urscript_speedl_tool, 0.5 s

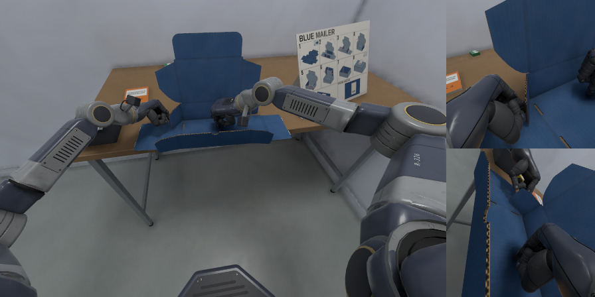R -13 423 502, -12 97 21, -91 -19 37, 0, tips 21 44 81, 17 48 124, 6 44 74, -10 40 66, -22 39 60. L -194 407 507, 58 80 14, -6 21 -98, 0, tips 21 -44 81, 17 -48 124, 6 -43 75, -10 -40 66, -22 -39 60. Base. Head -8 48. Camera 1239, 0 74 67, 100 0 0

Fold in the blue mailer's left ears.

speedl(in_tool([0.000, 0.000, 0.000, 0.00, 0.00, 0.00]), a=5) # right
rq_move(255) # right
set_thumb([0.000, 0.000, 0.000]) # right
set_index([0.000, 0.000, 0.000]) # right
set_middle([0.000, 0.000, 0.000]) # right
set_ring([0.000, 0.000, 0.000]) # right
set_little([0.000, 0.000, 0.000]) # right
speedl(in_tool([0.090, -0.013, 0.036, 0.43, -0.37, 0.19]), a=5) # left
rq_move(255) # left
set_thumb([0.000, 0.000, 0.000]) # left
set_index([0.001, 0.003, 0.000]) # left
set_middle([0.000, 0.000, 0.000]) # left
set_ring([0.000, 0.000, 0.000]) # left
set_little([0.000, 0.000, 0.000]) # left
set_base([0.000, 0.000, 0.000])
set_head([0.00, 0.00])
